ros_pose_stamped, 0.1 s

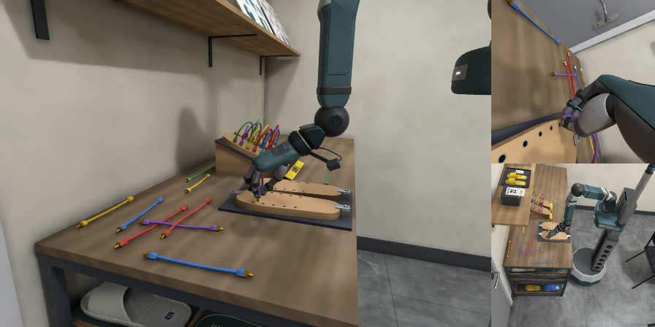R 524 214 67, 40 -15 -90, 64 75 16, 4, tips 16 37 124, 23 55 125, 6 56 125. Base. Camera 219 822 307, 48 -84 -25, -87 -50 1
pose: {position: {x: 0.5242, y: 0.2140, z: 0.0666}, orientation: {x: 0.352, y: 0.910, z: 0.001, w: 0.219}}
gripper: {position: 0.0036}
thumb: {thumb_x: 0.0159, thumb_y: 0.0370, thumb_z: 0.1237}
index: {index_x: 0.0233, index_y: 0.0548, index_z: 0.1249}
middle: {middle_x: 0.0065, middle_y: 0.0563, middle_z: 0.1253}
base: {forward: 0.0000, left: 0.0000, turn_left: 0.000}

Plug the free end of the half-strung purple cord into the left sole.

pose: {position: {x: 0.5207, y: 0.2062, z: 0.0576}, orientation: {x: 0.347, y: 0.910, z: -0.003, w: 0.227}}
gripper: {position: 0.0000}
thumb: {thumb_x: 0.0149, thumb_y: 0.0499, thumb_z: 0.1197}
index: {index_x: 0.0217, index_y: 0.0478, index_z: 0.1221}
middle: {middle_x: 0.0061, middle_y: 0.0491, middle_z: 0.1221}
base: {forward: 0.0001, left: 0.0000, turn_left: -0.001}
